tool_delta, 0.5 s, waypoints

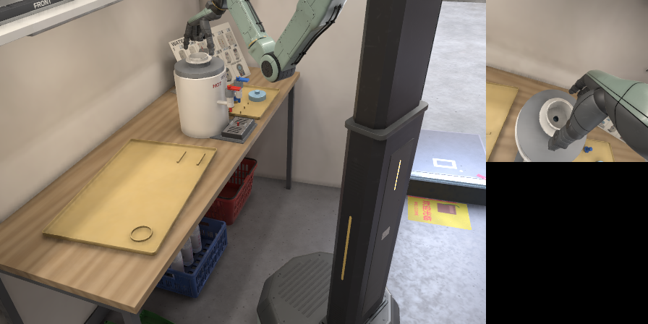R -194 534 1630, -11 98 -16, -80 0 59, 79, tips 20 -11 148, 20 123 149, 8 52 89, -13 48 80. Base. Camera 1683, -2 55 83, 100 4 0

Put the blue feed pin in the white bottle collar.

R416509488499503506469t500522501i500478501m500500500r500500500
